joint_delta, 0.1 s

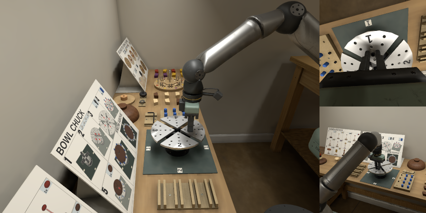R joints 41 50 52 89 -43 62 -151, 607 -84 104, 0 0 -100, 14 99 0, 15. Torso joints 497. Base. Camera 715 540 556, 1 -87 -50, -100 0 -2

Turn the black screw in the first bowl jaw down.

R509509518499486508413485 B500500500
